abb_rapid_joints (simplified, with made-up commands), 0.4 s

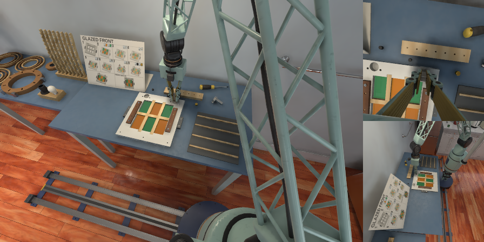R joints -34 43 107 0 31 34, 655 418 919, 0 0 -100, -1 -100 0, 15. Torso joints 164. Base. Camera 49 227 1582, 55 14 -82, 24 -97 0
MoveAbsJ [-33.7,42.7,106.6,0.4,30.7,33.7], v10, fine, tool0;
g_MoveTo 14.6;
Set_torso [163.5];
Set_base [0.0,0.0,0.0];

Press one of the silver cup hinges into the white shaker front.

MoveAbsJ [-33.7,43.5,106.7,0.4,29.7,33.7], v30, fine, tool0;
g_MoveTo 7.9;
Set_base [0.1,-0.1,0.0];
